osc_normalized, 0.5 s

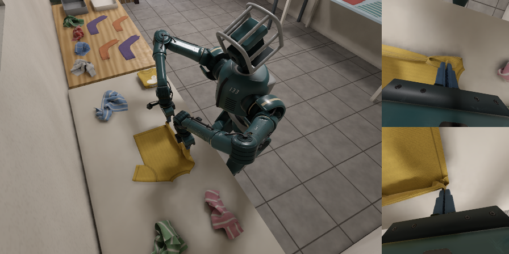R 381 -136 915, -7 0 -100, 0 -100 0, 2. L 379 105 963, -12 0 -99, -1 100 0, 3. Base. Camera 651 683 1879, -29 -57 -77, -90 44 1

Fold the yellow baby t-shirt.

[0.132, -0.006, -0.032, 0.002, 0.447, 0.000, 0.99, 0.226, -0.002, -0.079, -0.002, 0.357, -0.001, 0.96, 0.000, 0.000, 0.000]
